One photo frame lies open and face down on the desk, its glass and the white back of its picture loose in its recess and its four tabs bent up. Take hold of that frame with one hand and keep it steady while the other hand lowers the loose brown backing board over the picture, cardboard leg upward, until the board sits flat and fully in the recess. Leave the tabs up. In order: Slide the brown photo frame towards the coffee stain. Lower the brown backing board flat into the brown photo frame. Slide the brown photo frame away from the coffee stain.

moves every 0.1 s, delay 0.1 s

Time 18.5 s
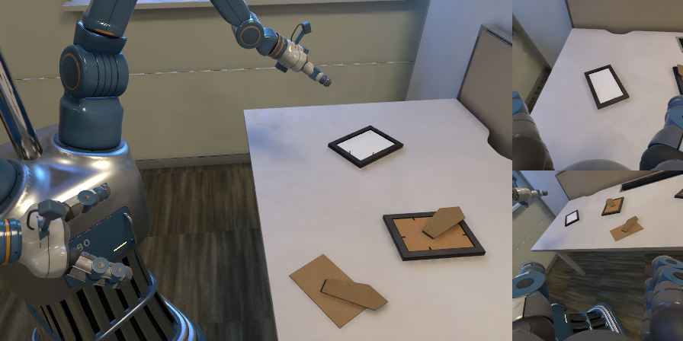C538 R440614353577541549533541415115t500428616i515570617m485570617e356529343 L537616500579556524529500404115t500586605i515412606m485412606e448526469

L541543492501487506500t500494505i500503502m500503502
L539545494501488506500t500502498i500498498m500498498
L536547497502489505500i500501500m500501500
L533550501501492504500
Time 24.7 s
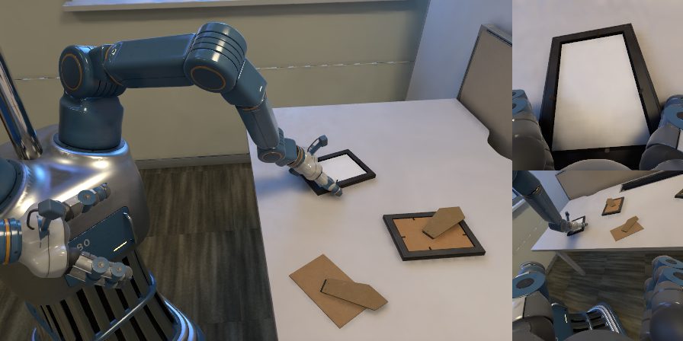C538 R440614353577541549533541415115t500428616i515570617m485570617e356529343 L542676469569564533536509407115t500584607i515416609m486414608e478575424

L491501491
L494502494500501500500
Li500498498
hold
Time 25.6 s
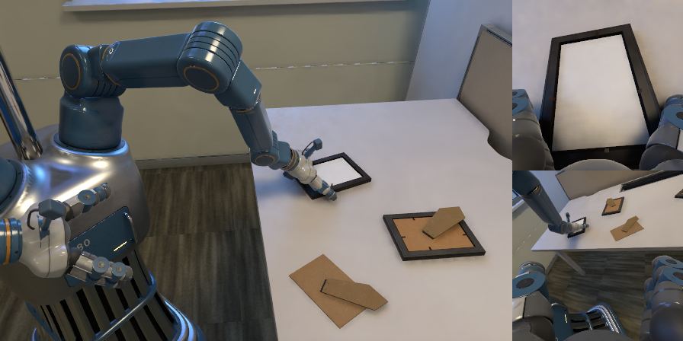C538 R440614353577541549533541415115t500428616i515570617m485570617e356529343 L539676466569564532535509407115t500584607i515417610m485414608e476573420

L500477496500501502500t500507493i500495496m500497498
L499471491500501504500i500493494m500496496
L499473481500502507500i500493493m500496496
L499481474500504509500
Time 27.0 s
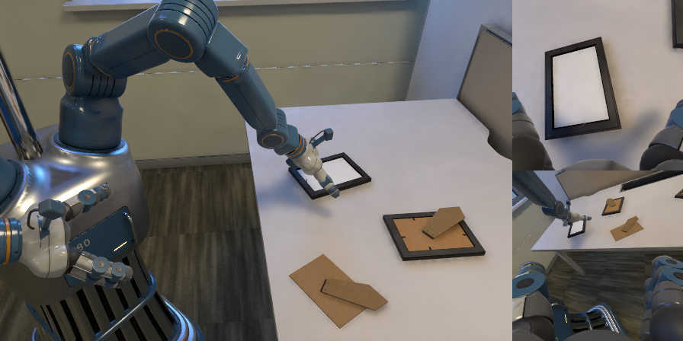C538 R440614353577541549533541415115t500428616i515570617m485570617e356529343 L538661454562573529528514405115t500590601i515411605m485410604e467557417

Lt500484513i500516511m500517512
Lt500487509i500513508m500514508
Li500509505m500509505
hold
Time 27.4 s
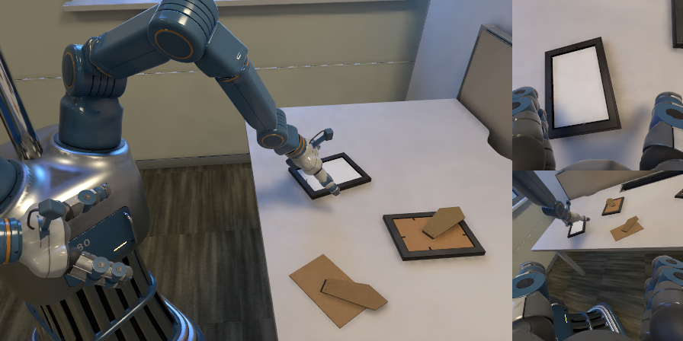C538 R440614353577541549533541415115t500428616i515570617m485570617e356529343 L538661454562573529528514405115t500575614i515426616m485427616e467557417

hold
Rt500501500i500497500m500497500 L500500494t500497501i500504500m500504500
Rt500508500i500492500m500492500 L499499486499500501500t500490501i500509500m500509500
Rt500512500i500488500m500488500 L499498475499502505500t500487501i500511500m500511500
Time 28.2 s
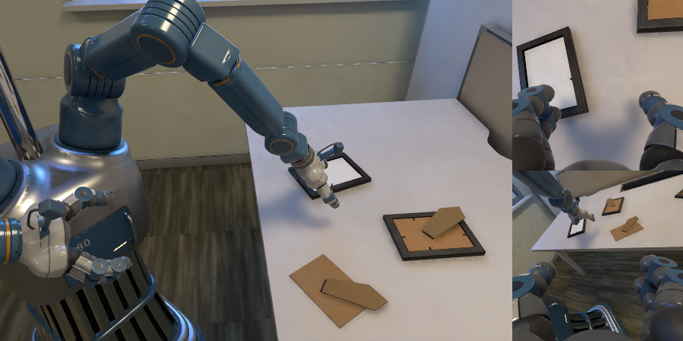C538 R440614353577541549533541415090t500442616i515555617m485555617e356529343 L538660435550583523519516403090t500557616i515444618m485445618e461557411

Rt500512500i500488500m500488500 L499496447496510520500t500489497i500512497m500512496e506499508
Rt500511500i500488500m500488500 L499497447495510519500t500488495i500513495m500513495e511503510
Rt500512500i500488500m500488500 L499497448494510518500t500487493i500513493m500514493e514510508
Rt500512500i500488500m500488500 L499500447493511518500t500490496i500507497m500506498
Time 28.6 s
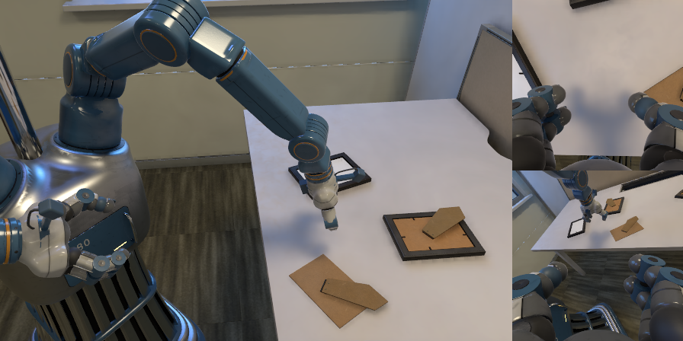C538 R440614353577541549533541415064t500456616i515542618m485542618e356529343 L537659412527596512499513401063t500544613i515458614m485459614e463557413

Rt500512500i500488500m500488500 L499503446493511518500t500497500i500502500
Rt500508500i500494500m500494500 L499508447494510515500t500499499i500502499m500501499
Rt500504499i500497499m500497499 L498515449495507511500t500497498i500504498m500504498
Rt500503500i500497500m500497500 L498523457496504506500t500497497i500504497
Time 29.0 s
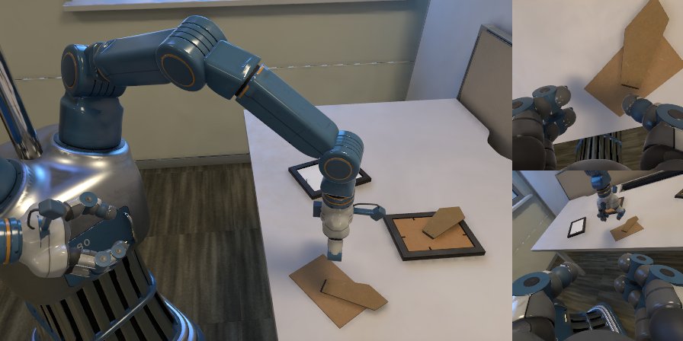C538 R440614353577541549533541415042t500467616i515532618m485532618e356529343 L537661388504600501482502402052t500538610i515463612m485464611e470569413

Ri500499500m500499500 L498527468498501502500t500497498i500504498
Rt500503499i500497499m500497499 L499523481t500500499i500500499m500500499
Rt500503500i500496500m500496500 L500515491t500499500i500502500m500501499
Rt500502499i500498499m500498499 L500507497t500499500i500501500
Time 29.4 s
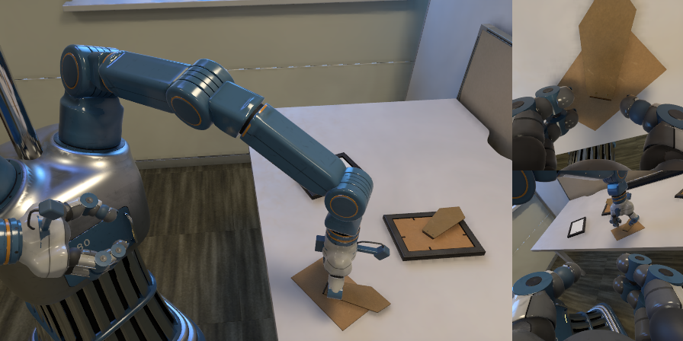C538 R440614353577541549533541415037t500470616i515529617m485529617e356529343 L536671376500600499480499402046t500535608i515466609m485467610e472586410

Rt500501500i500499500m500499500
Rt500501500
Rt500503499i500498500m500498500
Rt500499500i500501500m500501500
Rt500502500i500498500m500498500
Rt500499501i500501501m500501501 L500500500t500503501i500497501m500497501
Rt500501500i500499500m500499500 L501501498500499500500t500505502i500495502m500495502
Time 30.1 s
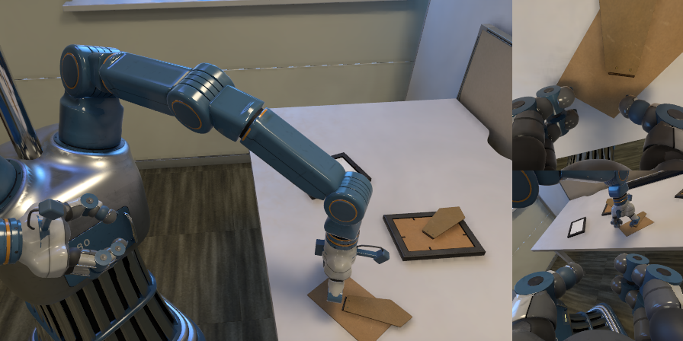C538 R440614353577541549533541415033t500472615i515527617m485527617e356529343 L536672376501600499480499402044t500534608i515467609m485467609e473588409

Rt500499500 L501502497500497500500
Ri500499500m500499500 L501503496500497500500
L501503495500497500500
L501503495500496500500
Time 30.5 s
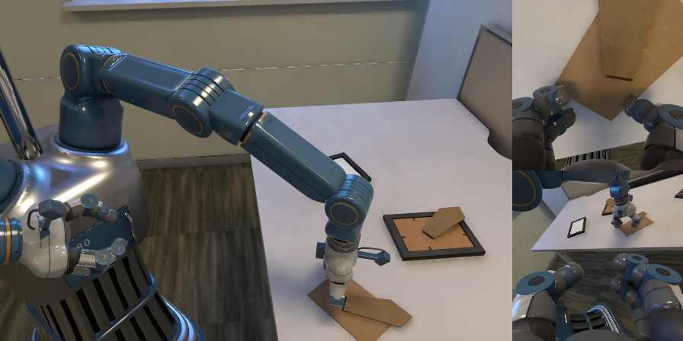C538 R440614353577541549533541415032t500472616i515527617m485527617e356529343 L536673374501600499483499401053t500538610i515463611m485463611e473590409

L502503496500496500500
L501503498
L500503499
L500502499
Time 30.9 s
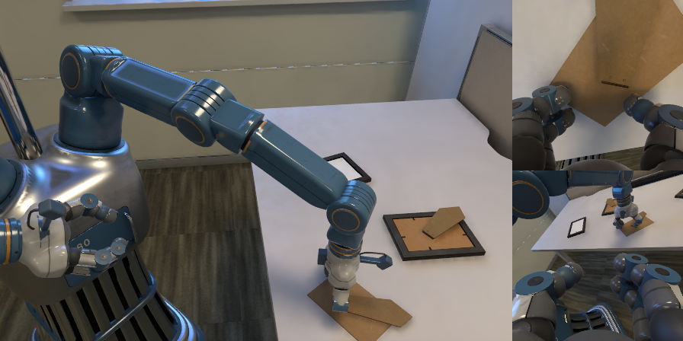C538 R440614353577541549533541415032t500472616i515527617m485527617e356529343 L537675373500600499488499401054t500539610i515463611m485462611e473595410

L500503500
L500503501
L500503500
L500503500
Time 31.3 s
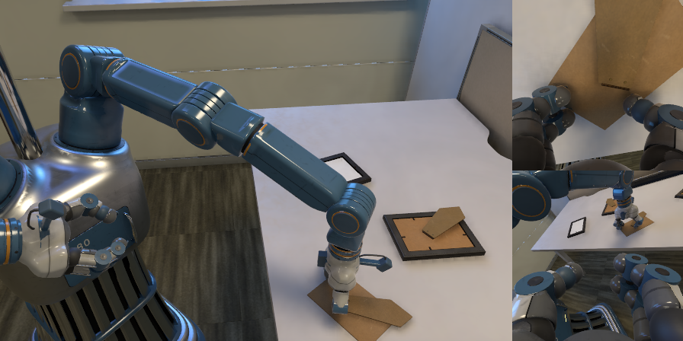C538 R440614353577541549533541415032t500472616i515527617m485527617e356529343 L537676373501600499488499401054t500539610i515463611m485462611e473597410

L499503500
L500502500
L500499500
hold
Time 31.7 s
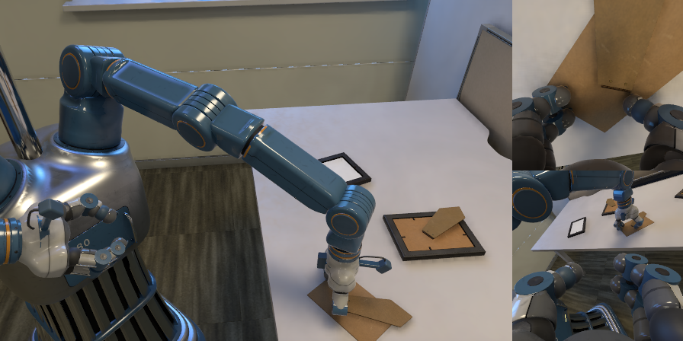C538 R440614353577541549533541415032t500472616i515527617m485527617e356529343 L537677372501600499488499401053t500539610i515463611m485462611e474598410

hold
hold
hold
hold
L497500503
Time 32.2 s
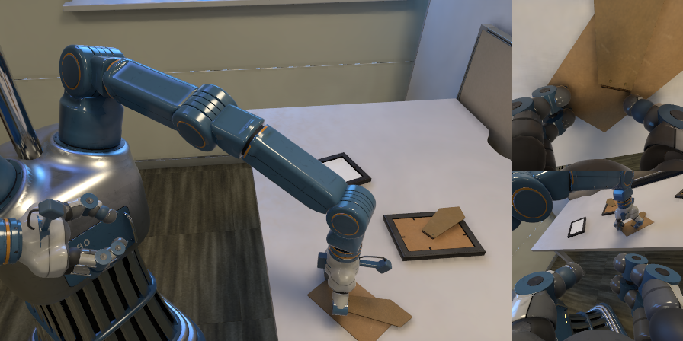C538 R440614353577541549533541415032t500472616i515527617m485527617e356529343 L537677372501600499488499401054t500539610i515463611m485462611e473598410

L493500507
L489500511
L487500513
L486500514
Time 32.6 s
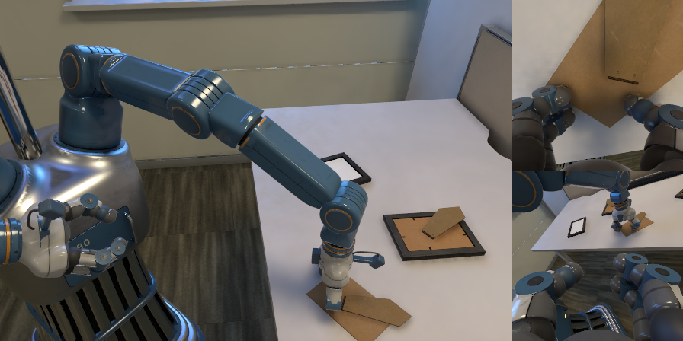C538 R440614353577541549533541415032t500472616i515527617m485527617e356529343 L534677376501600499488499401054t500539610i515463611m485462611e472590409

L486500514
L488500512
L491499508
L496495504
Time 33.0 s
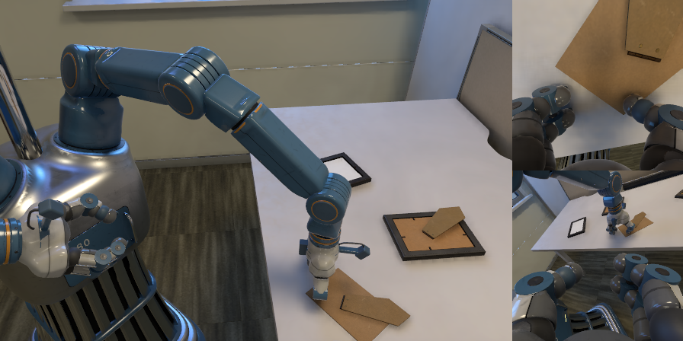C538 R440614353577541549533541415032t500472616i515527617m485527617e356529343 L529677381501600499488499401054t500539610i515463611m485462611e470580408

L501490499t500497498i500503498m500503498
L509489493t500495498i500505498m500505498
L516491488t500499500i500501500m500501500
L518495486t500498499i500502499m500502499
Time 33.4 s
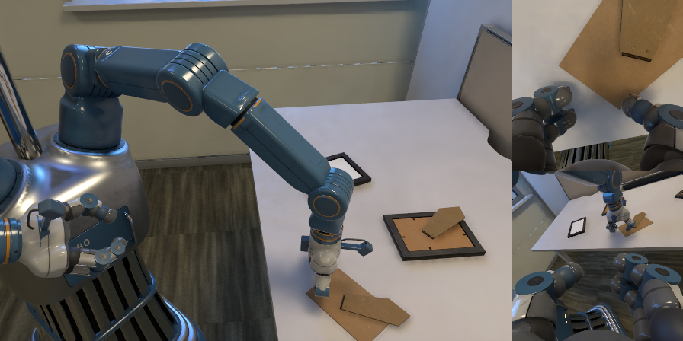C538 R440614353577541549533541415032t500472616i515527617m485527617e356529343 L531673380501600499488499401049t500536608i515465610m485465610e470578408

L516498487m500502499
L509499493t500499500i500500499m500501500
L503499498t500497499i500502499m500502499
Lt500499500i500501500m500501500
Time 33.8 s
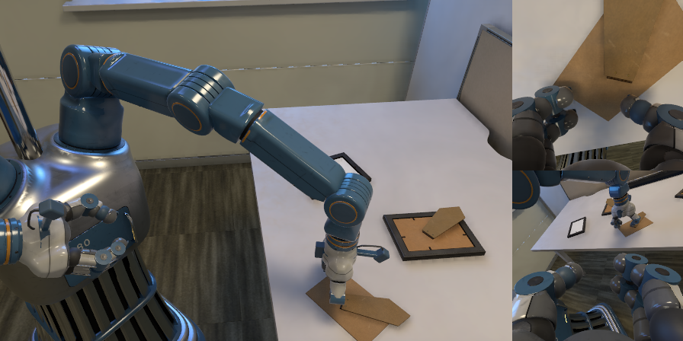C538 R440614353577541549533541415032t500472616i515527617m485527617e356529343 L536672375500600499488499401047t500535608i515466609m485466609e472588409

L500500500t500497499i500503500m500502500
Lt500499500i500501500m500501500
L500500499t500503501i500497501m500497501
L500502497t500510505i500491505m500491505
L501505495t500510505
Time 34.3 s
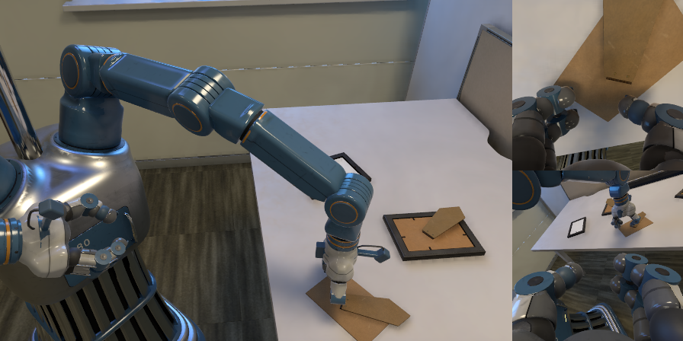C538 R440614353577541549533541415032t500472616i515527617m485527617e356529343 L536672375501600499488499401044t500534608i515467609m485467609e473589409

L502506494i500492504m500492504
L502506494m500496502
L502505497499501499500
L501505499
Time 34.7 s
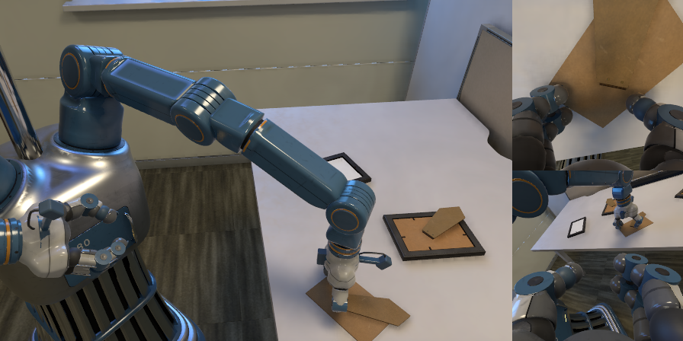C538 R440614353577541549533541415032t500472616i515527617m485527617e356529343 L537675373500600499488499401062t500543613i515458614m485458614e473595410

L500504500500500500500
L499505500
L498505501
L497505503
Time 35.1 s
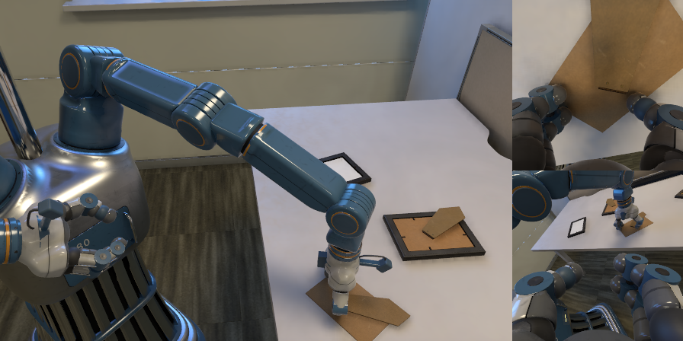C538 R440614353577541549533541415032t500472616i515527617m485527617e356529343 L537676372501600499487499401063t500544613i515457615m485458614e473597410

L495505505
L492505507
L490505510m498498501
L489505511m498497501
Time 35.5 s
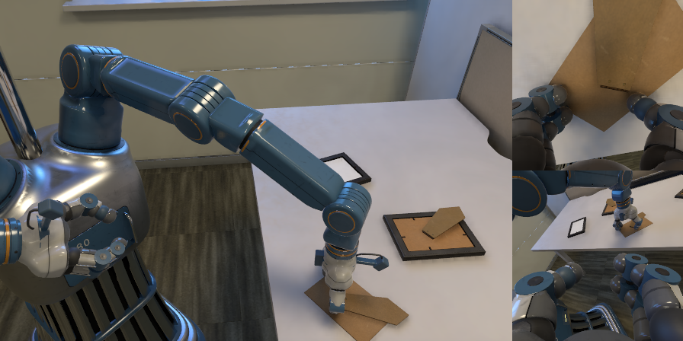C538 R440614353577541549533541415032t500472616i515527617m485527617e356529343 L536676374501600499487499401063t500544613i515458614m486459614e473592409

L488505512t500500501
L488505512
L489505511m498496502
L490505510i499499501m498495501
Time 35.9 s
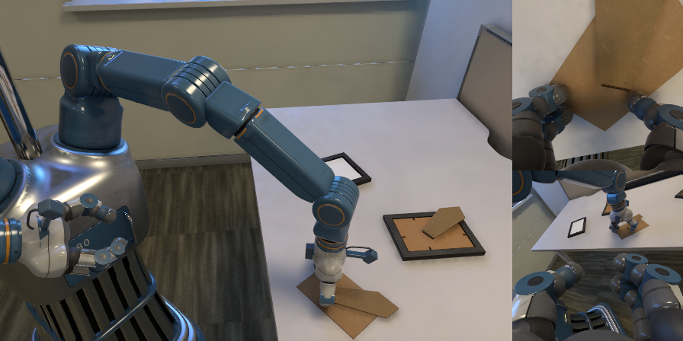C538 R440614353577541549533541415032t500472616i515527617m485527617e356529343 L532676378501600499487499401063t500544613i515458614m485459614e471583408

L492505507
L494505505m498495501
hold
hold
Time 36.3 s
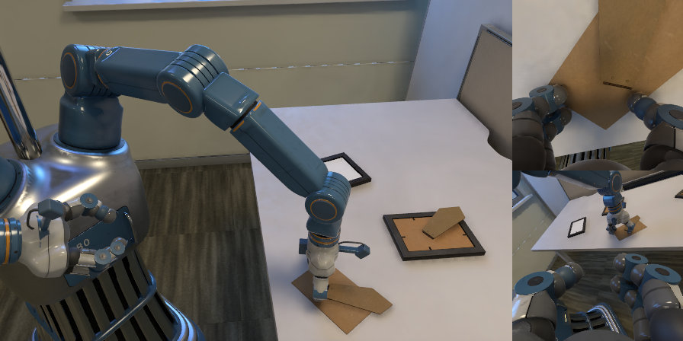C538 R440614353577541549533541415032t500472616i515527617m485527617e356529343 L529676381501600499487499401064t500544614i515458615m485457614e470579408

hold
L498502502t500499500i500498501m498497502
L499499502t500497498i500502499m499502499
L502493499t500492495i500508495m500510495
L505488495t500496498i500501500m501504499
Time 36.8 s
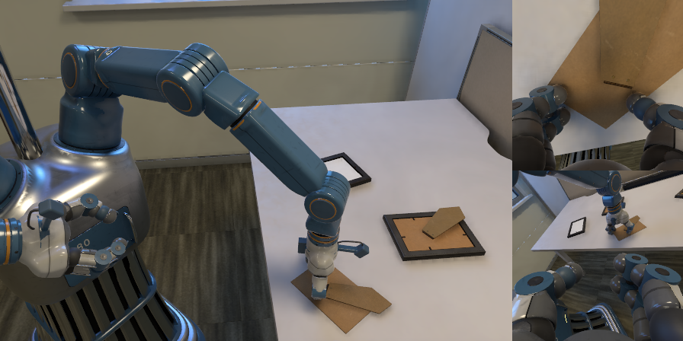C538 R440614353577541549533541415032t500472616i515527617m485527617e356529343 L529676381501600499487499401062t500542613i515458615m483457615e470578408

L510490490i500502500m501502500
L514496488t500499499i500501499m501501499
L515500487500501500500t500496497i500504497m501504497
L513500488i500503497
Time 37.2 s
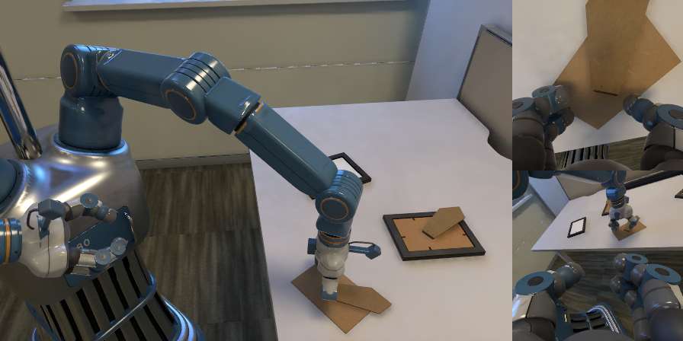C538 R440614353577541549533541415032t500472616i515527617m485527617e356529343 L534673377501600499487499401054t500539611i515462613m485462613e471582409

L509500491t500496498i500504497m500504497
L505500495t500500499i500500499m500501500
L502500498t500498499i500502499m500502499
Lt500499500
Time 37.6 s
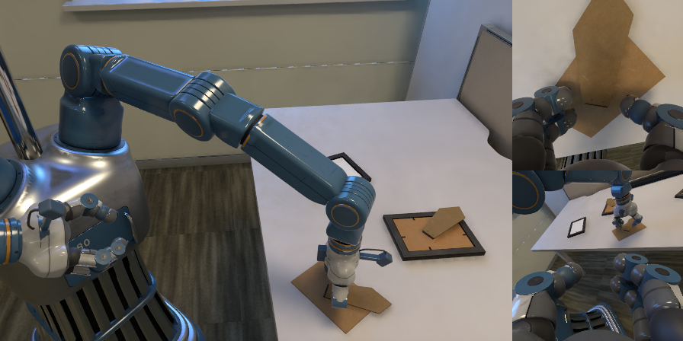C538 R440614353577541549533541415032t500472616i515527617m485527617e356529343 L537673373501600499487499401048t500535608i515465610m485465610e473592409

Lt500498500i500501500m500500499
Lt500497499i500502499m500501499
Lt500499500i500501500
L500501500i500502500m500502500
L500503500t500501500
L500505501t500501500
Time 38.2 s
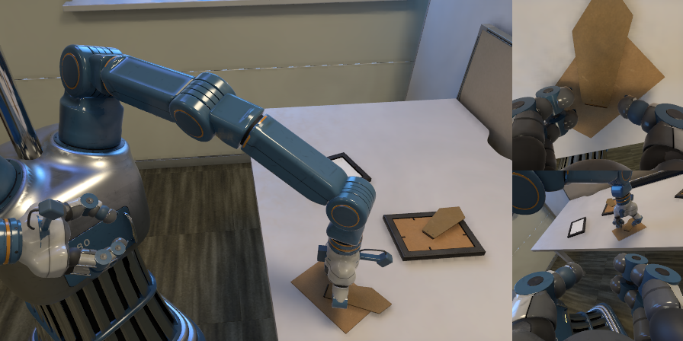C538 R440614353577541549533541415032t500472616i515527617m485527617e356529343 L537673373501600499487499401044t500533608i515467609m485467609e473592409

L500505501
L500504500
L500504500
L500504500
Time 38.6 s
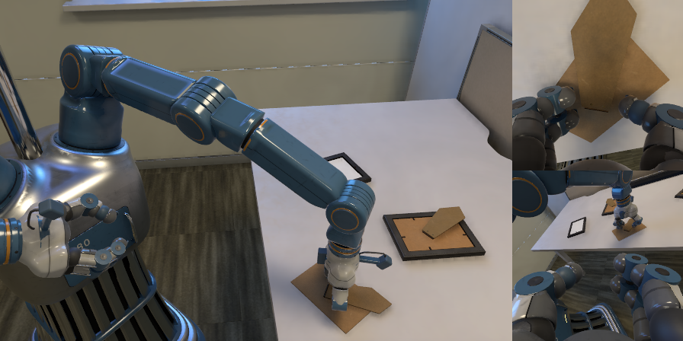C538 R440614353577541549533541415032t500472616i515527617m485527617e356529343 L537675373501600499487499401043t500534608i515468610m485468609e473594410

L500503500
L500503500
L500503500
L499503501
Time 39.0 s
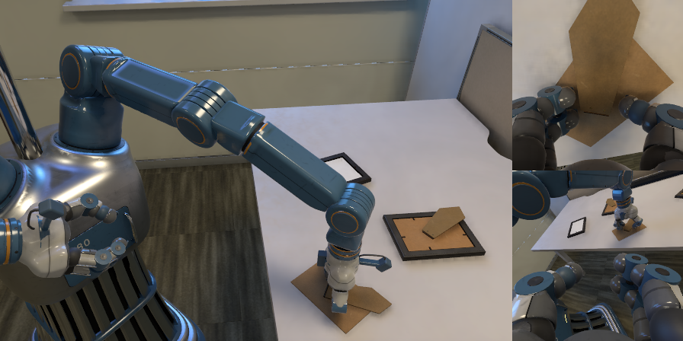C538 R440614353577541549533541415032t500472616i515527617m485527617e356529343 L537677373501600499487499401043t500534608i515468610m485468609e473596410

L499503501
L500503500
L500504500
L500500500
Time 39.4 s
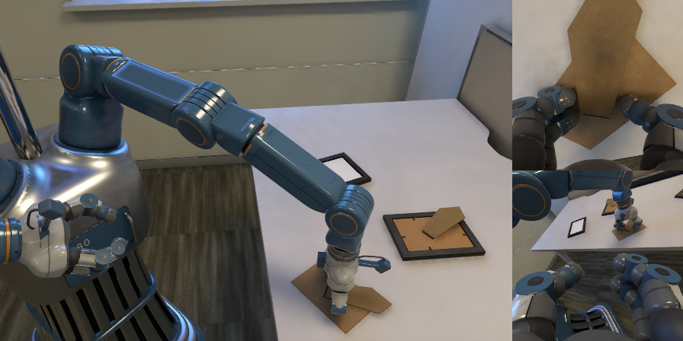C538 R440614353577541549533541415032t500472616i515527617m485527617e356529343 L537678373501600499487499401043t500533607i515468610m485468609e474597410

L500499501t500501501
hold
hold
Lt500500501
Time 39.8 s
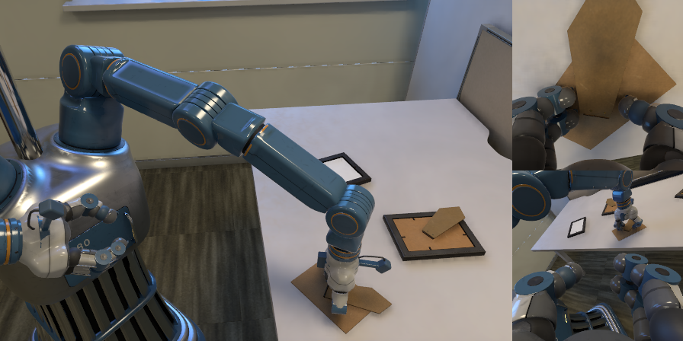C538 R440614353577541549533541415032t500472616i515527617m485527617e356529343 L537678373501600499487499401043t500534608i515468610m485468609e474597410

hold
Lt500498501i500503500m500503500
L499500500500501500500t500492500i500509500m500508500
Lt500496500i500502500m500503500
Lt500497498i500502499
L500501500t500498498i500501498m500501499
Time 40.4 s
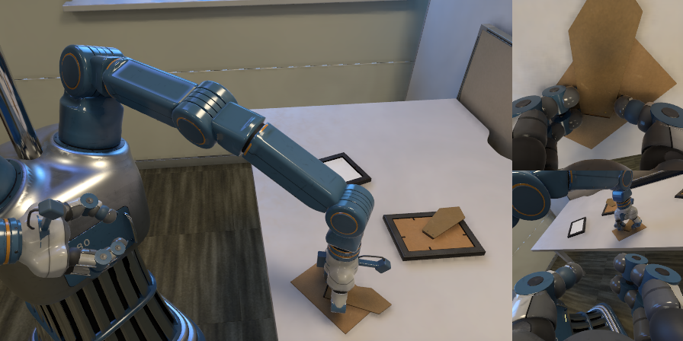C538 R440614353577541549533541415032t500472616i515527617m485527617e356529343 L537677373501600499486499401035t500529608i515472610m485472610e474596410

hold
Lt500496499i500504499m500504499
L500499500t500498500i500503500
L500498500m500502500
Lt500498500i500503499m500503499
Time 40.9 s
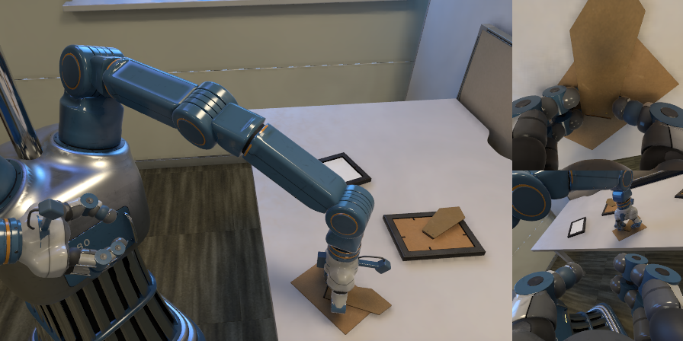C538 R440614353577541549533541415032t500472616i515527617m485527617e356529343 L537678373501600499486499401031t500527606i515473609m485473609e474597410

Lt500497499i500503499
hold
Lm500503499
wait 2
L499498500
L499496501
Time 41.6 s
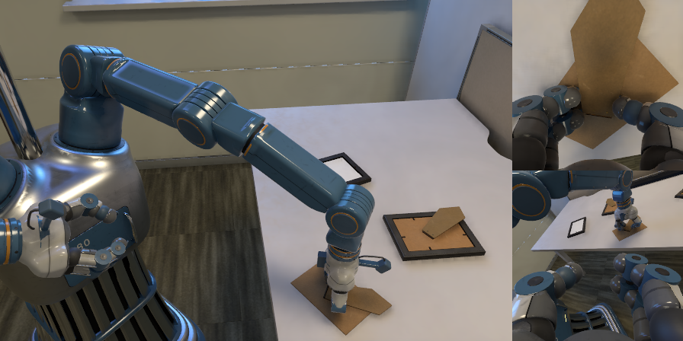C538 R440614353577541549533541415032t500472616i515527617m485527617e356529343 L537677373501600499486499401031t500527607i515474609m485474609e474597410

R500500501 L500492501
R503502504 L500486501m500502499
R507504509 L500481502
R514509517499499499500 L500474505500499500500
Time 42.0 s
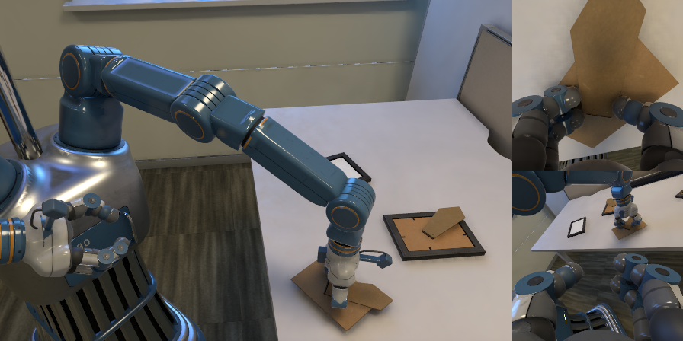C538 R441615354577541549533541415032t500472616i515527617m485527617e356530342 L537673374501600499486499401031t500527607i515474609m485474609e473593410

R521513524498499499500 L501468508500497500500
R527517531496498498500 L502464515500493500500
R531519536495498496500 L502465523501488500500
R532520538494497495500 L503470532502484499500
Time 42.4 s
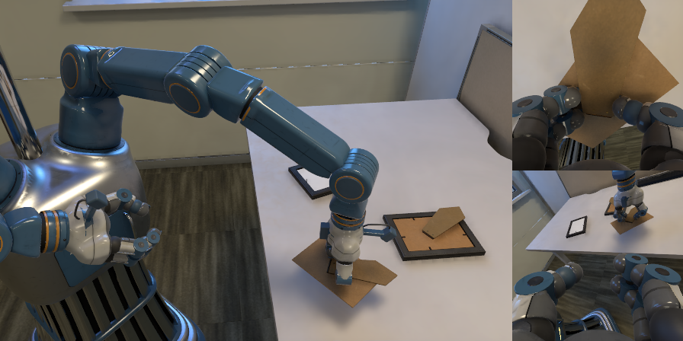C538 R451621365577541549536536414032t500472616i515527617m485527617e365534339 L538659379501600499493499400031t500527607i515474609m485474609e472580411

R532519538493497495500 L503479539504482497500
R533518538493497496500 L504487543505481495500
R534518538493497496500 L504494544505481494500
R534517538493497495500 L504497545505481494500
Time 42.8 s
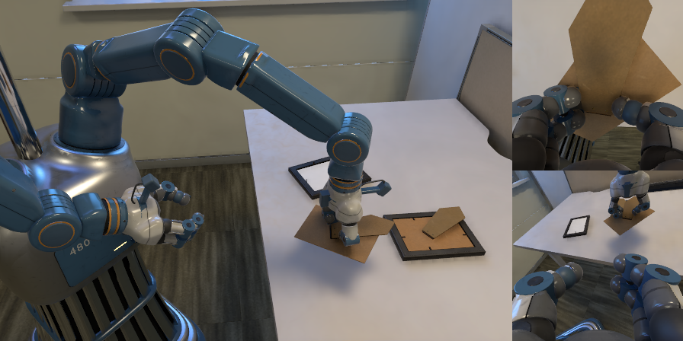C538 R466630382577540549542526413032t500472616i515527617m485527617e383542338 L540651396507600505521503402029t500526607i515474609m485475609e469566414

R534516539493497495500 L504498545505481494500
R534515539493497495500 L504499545504482493500
R534514539493498495500 L504499545504482492500
R534513540493498495500 L504499545504482492500
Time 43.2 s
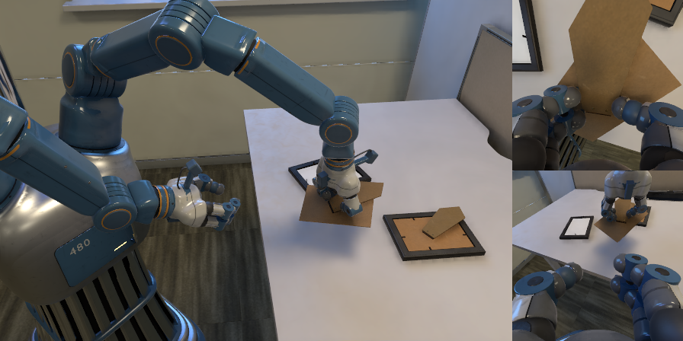C538 R481637399577540549548514413032t500472616i515527617m485527617e403549347 L541651415514598514548506412029t500526607i515474609m485475608e467560416

R534513540493497495500e533516535 L504498545503482492500
R534513539493497495500e530518535 L504498545503482492500
R535513539493497495500e527519537 L504499545503482491500
R535514539493497495500e525521539 L504500545502482490500
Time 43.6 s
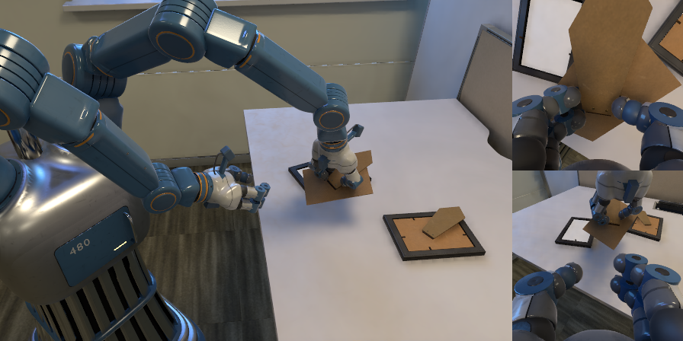C538 R496643416578540549553502415032t500472616i515527617m485527617e418556362 L543651435521595523570502429029t500526607i515474609m485475608e467557417

R535515538493498495500e522523539 L504500545502482490500
R535517537495498496500 L504500544502484490500
R535520535496499497500 L503501543502486491500
R535522533 L503501539502490493500
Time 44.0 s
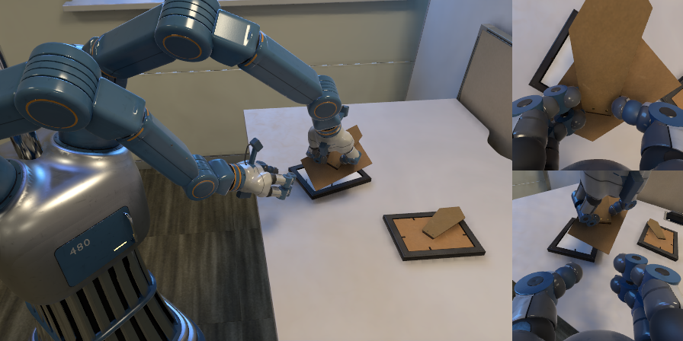C538 R511651432578539549556491418032t500472616i515527617m485527617e428567378 L545651454528591531586491449029t500526607i515474609m485475608e468558419

R535524531 L503501534501493495500
R531525524 L502501528501497497500
R525523518 L502500522501499498500
R517516511e503532506 L501500515
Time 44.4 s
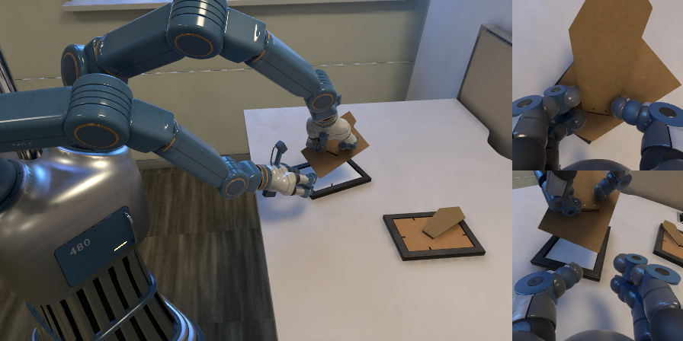C538 R525662444578540548556490418032t500472616i515527617m485527617e433584391 L547652468531588535589486457029t500526607i515474609m485475608e471559424

R511510506e501522502 L500500509
R506504501e500510502
Re500503501
hold
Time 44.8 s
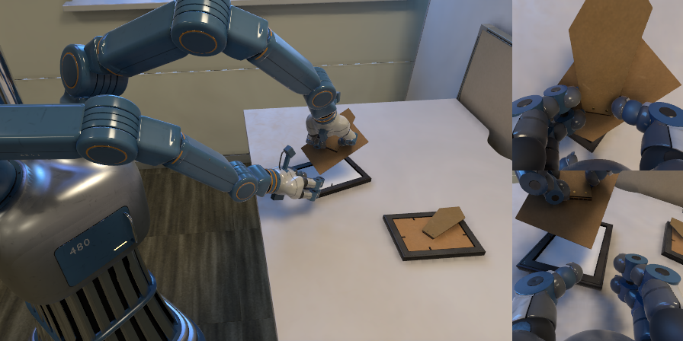C538 R529666447578539548556490418032t500472616i515527617m485527617e434595394 L547652471531588536589486457029t500526607i515474609m485475608e473559426

R500499500
hold
R501502501
R502504502
R503508503500499500500
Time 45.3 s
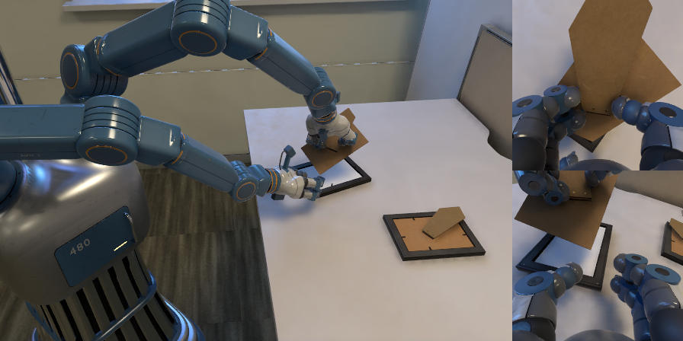C538 R529667447579539548556489418032t500472616i515527617m485527617e434595394 L547652471531588536589486457029t500526607i515474609m485475608e473559426

R504512503
R504515502
R502514503
R501511502
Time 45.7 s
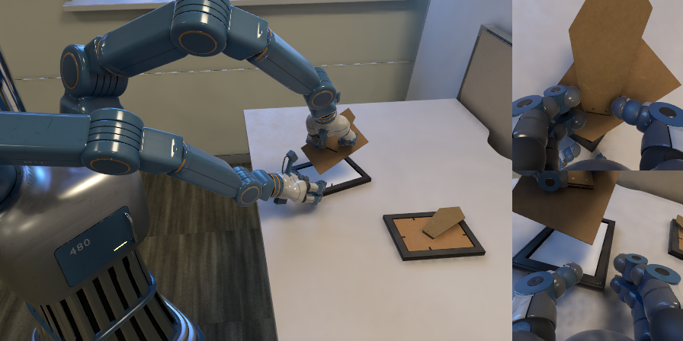C538 R531672448578539549556489418032t500472616i515527617m485527617e434602395 L547652471531588536589486457029t500526607i515474609m485475608e473559426

R500507500
R499505499500500500500
Rt500500501
Rt500502501i500497500m500497500
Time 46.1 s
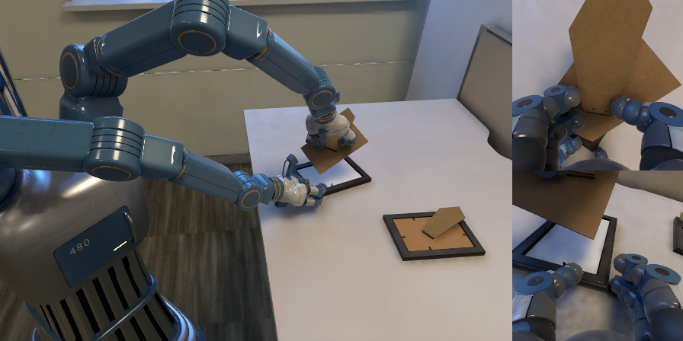C538 R531674449578538549556490418032t500472615i515527617m485527617e434606395 L547652471531588536589486457029t500526607i515474609m485475608e473559426

Rt500504500i500495500m500495500
Rt500505500
Rt500505500i500495500m500499500
Rt500505500i500495500
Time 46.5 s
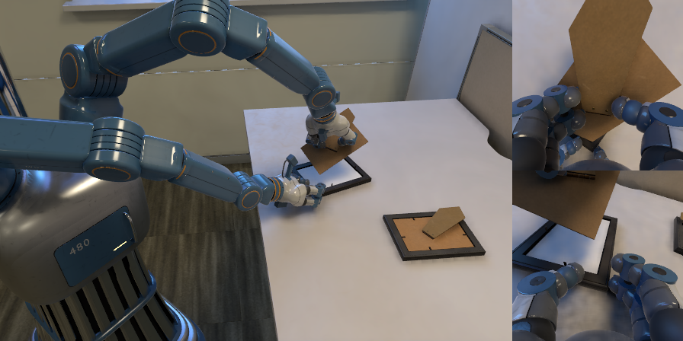C538 R531674449578538549556490418027t500474616i515523617m485524618e434606395 L547652471531588536589486457029t500526607i515474609m485475608e473559426

Rt500505500m500501500
Rt500502499i500499499m500497499
Rt500503497i500498498m500495498
hold
